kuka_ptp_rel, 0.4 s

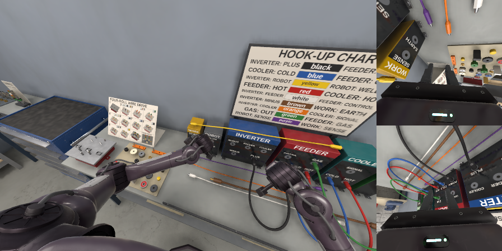R joints 8 34 -21 125 -17 -103 85, 490 -272 1103, 48 -46 -75, 69 73 0, 31. L joints 38 26 -60 94 21 -106 98, 565 186 1043, 37 54 -76, -91 36 -19, 31. Torso joints 890. Base. Camera 135 25 1609, 71 24 -66, 32 -95 0

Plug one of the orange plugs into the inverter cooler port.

R: PTP_REL {A1 -1.78, A2 0.73, A3 1.18, A4 1.01, A5 0.45, A6 0.43, A7 -0.02}
L: PTP_REL {A1 0.26, A2 -13.17, A3 -1.13, A4 -22.06, A5 1.33, A6 1.53, A7 4.57}
